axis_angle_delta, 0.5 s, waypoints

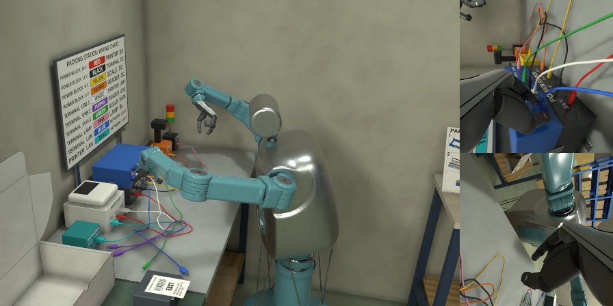R 425 -325 215, 21 54 -82, -94 35 0, 15, tips 15 26 124, 15 68 125, 6 44 74. L 679 -15 117, 65 -16 -75, 24 97 0, 2, tips 20 -36 123, 17 -61 125, 7 -45 63. Base. Camera 304 1677 974, 0 -92 -40, -100 -2 4

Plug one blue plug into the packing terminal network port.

right position: 0.2 0.0 -0.1; rotation: -0.03 0.55 -0.84 0.1; gripper: 1.5; thumb: 0.0 0.0 0.0; index: 0.0 -0.1 0.0; middle: 0.0 0.0 0.0
left position: -0.2 0.3 1.1; rotation: -0.20 -0.67 0.71 0.7; gripper: 0.7; thumb: 0.0 0.4 0.0; index: -0.1 -0.4 -0.1; middle: 0.0 0.0 0.0
base: 0.0 0.0 0.0
